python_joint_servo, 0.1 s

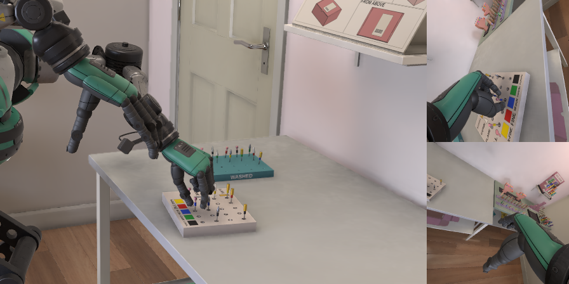R joints 69 130 -32 123 119 -65 9, 370 -418 293, 0 0 -100, 100 0 0, 96, tips 15 -12 123, 21 106 124, 4 106 125, -13 107 122, -28 104 102. L joints 99 30 -96 115 41 -70 58, 519 -17 45, 19 15 -97, -84 54 -8, 8, tips 15 -30 125, 15 -62 126, 7 -44 73, -10 -40 65, -22 -39 59. Torso joints 160. Camera 438 -1421 614, 8 95 -30, 100 -7 4
right.servo_j([1.207, 2.264, -0.555, 2.154, 2.084, -1.130, 0.158])
right.gripper.move(0.096)
right.move_thumb(0.015, -0.012, 0.123)
right.move_index(0.021, 0.106, 0.124)
right.move_middle(0.004, 0.106, 0.125)
right.move_ring(-0.013, 0.107, 0.122)
right.move_little(-0.028, 0.104, 0.102)
left.servo_j([1.735, 0.532, -1.676, 2.001, 0.715, -1.229, 1.007])
left.gripper.move(0.008)
left.move_thumb(0.015, -0.030, 0.125)
left.move_index(0.015, -0.062, 0.126)
left.move_middle(0.007, -0.044, 0.073)
left.move_ring(-0.010, -0.040, 0.065)
left.move_little(-0.022, -0.039, 0.059)
torso.move(0.160)

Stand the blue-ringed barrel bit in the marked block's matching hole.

left.servo_j([1.738, 0.532, -1.672, 2.002, 0.720, -1.231, 1.004])
left.gripper.move(0.005)
left.move_thumb(0.015, -0.032, 0.125)
left.move_index(0.015, -0.061, 0.126)
left.move_middle(0.007, -0.044, 0.074)
left.move_ring(-0.010, -0.040, 0.066)
left.move_little(-0.021, -0.039, 0.059)
